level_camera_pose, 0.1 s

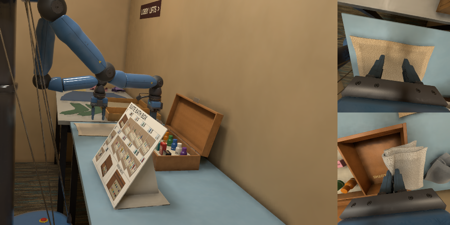R -43 427 1752, 0 100 0, -33 0 94, 9. L -371 470 1892, -1 100 0, 95 1 30, 50. Base. Camera 1344, 2 20 98, 99 -11 0
R489607688500600500467500594009 L407618723499600500595501530050 B500500500

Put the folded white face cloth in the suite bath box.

R491611684500600500467500594007
